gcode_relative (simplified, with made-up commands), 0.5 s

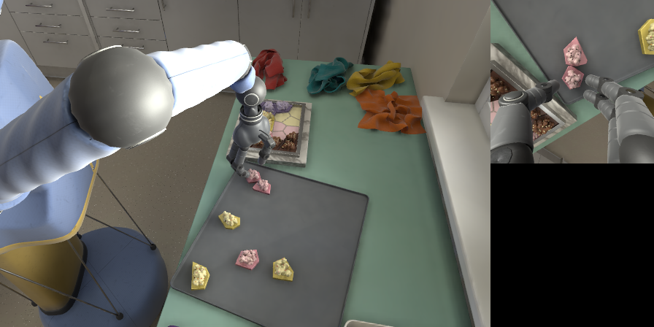R 692 -44 64, 0 0 -100, -86 -50 0, 45, tips 0 -35 177, 15 33 178, -15 33 178. Base. Camera 634 -766 835, 3 69 -73, 100 -8 -3

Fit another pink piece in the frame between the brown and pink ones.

G91 G1 X-0.6 Y0.2 Z-6.3 A0.0 B0.0 C0.0 S44.8
M100 (base) 0.0 -0.1 -0.1
